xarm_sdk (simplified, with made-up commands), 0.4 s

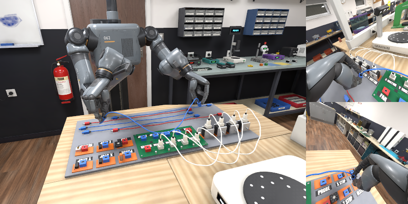R 578 -240 148, 22 2 -97, 43 -90 8, 0, tips 14 35 123, 24 58 125, 6 45 63, -14 43 57. L 626 178 135, 30 -17 -94, -65 -76 -7, 1, tips 15 -34 123, 24 -57 125, 6 -45 63, -14 -43 56. Base. Camera 1139 -344 444, -80 44 -41, 49 87 -1
right.set_servo_cartesian([578.4, -240.4, 148.2, 175.3, -12.1, 26.5])
right.set_gripper_position(1)
right.move_thumb(14.2, 34.6, 123.0)
right.move_index(24.5, 57.7, 124.5)
right.move_middle(5.6, 44.8, 63.5)
right.move_ring(-13.5, 42.5, 56.5)
left.set_servo_cartesian([625.9, 178.1, 134.9, -175.8, -19.8, -41.8])
left.set_gripper_position(7)
left.move_thumb(14.9, -33.6, 123.1)
left.move_index(24.4, -57.2, 125.0)
left.move_middle(5.6, -44.7, 63.3)
left.move_ring(-13.6, -43.2, 56.3)
base.move(0.0, 0.0, 0.0)

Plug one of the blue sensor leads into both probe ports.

right.set_servo_cartesian([594.3, -265.6, 156.6, 180.4, -22.6, 16.2])
right.set_gripper_position(0)
right.move_thumb(18.4, 45.8, 119.8)
right.move_index(23.4, 46.9, 120.3)
right.move_middle(5.6, 44.3, 63.6)
right.move_ring(-13.4, 42.5, 56.7)
left.set_servo_cartesian([622.3, 135.8, 134.3, -180.9, -30.0, -26.9])
left.set_gripper_position(0)
left.move_thumb(17.9, -44.4, 120.2)
left.move_index(23.3, -46.1, 121.1)
left.move_middle(5.6, -44.7, 63.2)
left.move_ring(-13.5, -43.3, 56.3)
base.move(0.1, 0.0, 0.0)
